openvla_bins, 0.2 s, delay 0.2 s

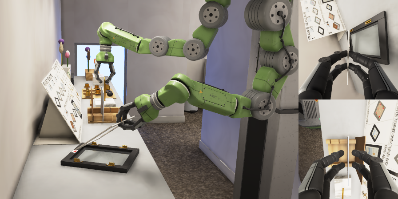R -234 -97 1698, -6 99 9, -97 -4 -24, 18, tips 18 -17 146, 18 17 147, -18 17 147, -18 -16 147. L -91 77 1163, -75 45 50, 47 88 -8, 0, tips 18 6 145, 18 -7 146, -18 -6 146, -18 6 146. Base. Camera 510, 4 -97 -23

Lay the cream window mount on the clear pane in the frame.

126 129 133 132 130 128 37 128 128 128 128 128 128 128 128 128 128 128 128 128 128 128 128 128 128 0 128 128 128 128 128 128 128 128 128 128 128 128 128 128 128
